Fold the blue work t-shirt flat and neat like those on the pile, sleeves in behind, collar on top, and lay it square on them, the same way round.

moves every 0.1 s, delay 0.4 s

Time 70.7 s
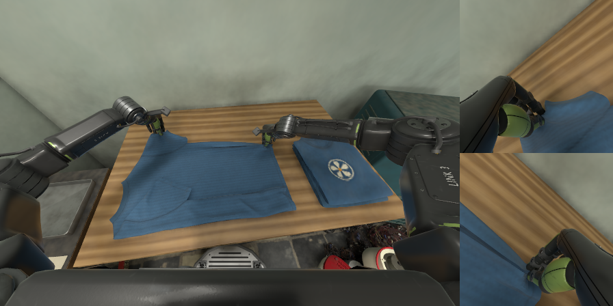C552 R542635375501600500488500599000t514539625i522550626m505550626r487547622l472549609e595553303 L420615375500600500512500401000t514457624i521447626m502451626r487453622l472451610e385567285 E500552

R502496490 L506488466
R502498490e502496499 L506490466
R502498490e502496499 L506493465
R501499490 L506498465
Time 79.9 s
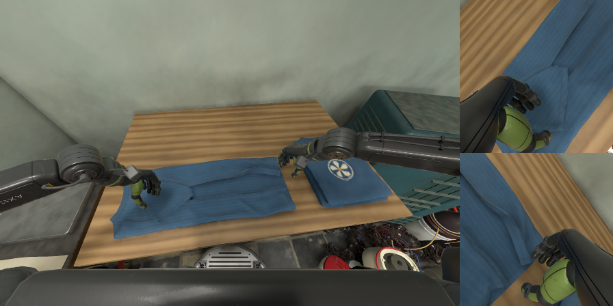C552 R555618328506599488449514585042t515518624i521575626m504575625r488576621l472577609e624541273 L433614301506592461476464410042t515482624i521425626m504424625r487425621l472423609e365553249 E500552

R513491486503485503500 L501485527507506500500
R512493486502486502500 L502488524505505500500
R511494487502488502500 L502490522505505500500
R509496490501490501500 L502492518504504499500
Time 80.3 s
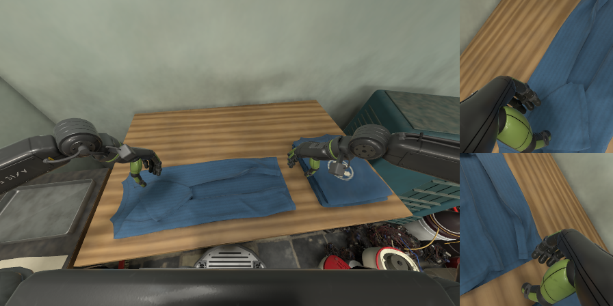C552 R561612324504600495428507569042t515518624i521575626m504575625r488576621l472577609e629543260 L432605315502595470464472411042t515482624i521425626m504424625r487425621l472423609e367555255 E500552

R507497491501492501500 L501493514503503499500
L500496507
L500498501
hold
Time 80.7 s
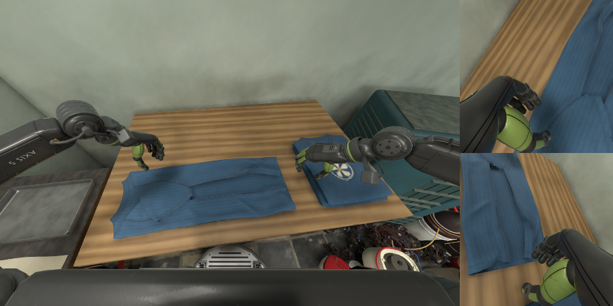C552 R566609319501600499415501553042t515518624i521575626m504575625r488576621l472577609e631545250 L433600327499597478456480413042t515482624i521425626m504424625r487425621l472423609e369556262 E500552

L500499499501500500500
hold
hold
hold
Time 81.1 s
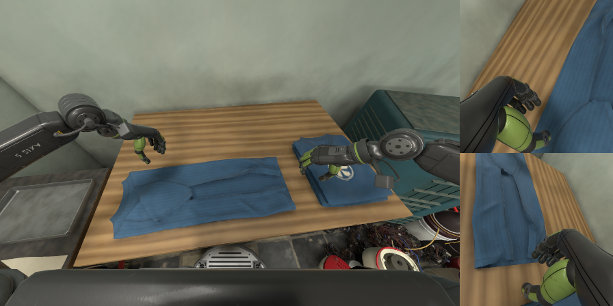C552 R568609317500600500412500547042t515518624i521575626m504575625r488576621l472577609e632546247 L433598331500598480453482413042t515482624i521425626m504424625r487425621l472423609e370556264 E500552

hold
L499500498
R499499499
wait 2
L499499499
hold
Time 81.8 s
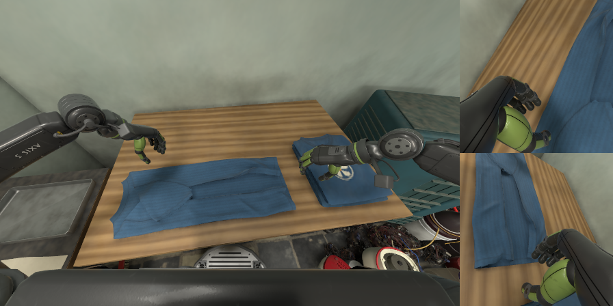C552 R568609317500600500412500547042t515518624i521575626m504575625r488576621l472577609e632546247 L433598331500598481453483413042t515482624i521425626m504424625r487425621l472423609e370556264 E500552

L500499499
L503499498499499499500
L508499498498499496500
L513499497497499493500
L518498497496498490500
L524497496494497487500
